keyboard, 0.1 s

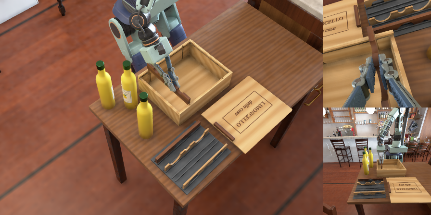R 51 1150 825, 43 77 -47, -73 0 -68, 10. Base. Camera 1287, 0 85 53, 100 -1 0

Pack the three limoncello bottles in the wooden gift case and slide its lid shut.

> a1 f2 x10
